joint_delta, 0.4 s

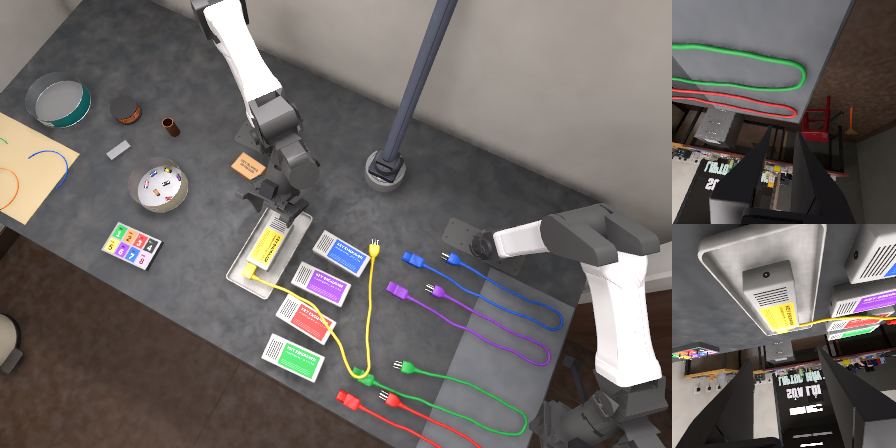R joints 55 -31 135 45 126 45, 252 -160 116, 72 -1 -69, 1 100 0, 74. L joints -41 9 104 40 63 -39, 389 512 97, 60 -9 -79, 9 99 -4, 28. Camera 431 87 962, -25 -13 -96, -46 89 0

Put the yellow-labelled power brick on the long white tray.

R512495478537507513500 L500494486526500498499
